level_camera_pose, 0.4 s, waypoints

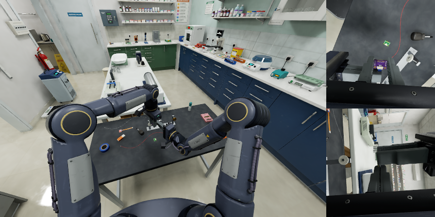R -33 504 467, -67 0 74, 0 -100 -1, 0. L -62 495 451, 1 100 1, -67 0 74, 25. Base. Camera 1540, 0 64 77, 100 0 0
R492626367433500574500400499000 L485624363501600501433500574025 B500500500

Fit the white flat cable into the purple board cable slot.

R491626366433500574499400499000 L485624363501600500433501574000
